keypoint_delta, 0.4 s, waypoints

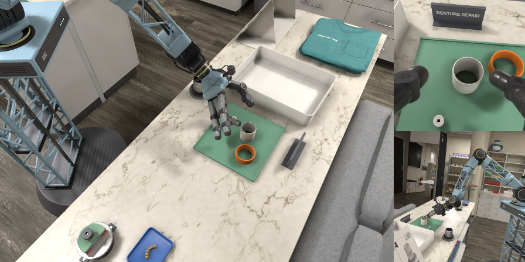R 138 701 598, 68 59 -43, -53 0 -85, 74, tips 0 -50 176, 30 125 157, 0 47 178, -30 122 160. Camera 808, -2 80 59, 100 2 0

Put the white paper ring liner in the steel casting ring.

R524515478501500487485498487t500500500i500500500m500500500r500504496
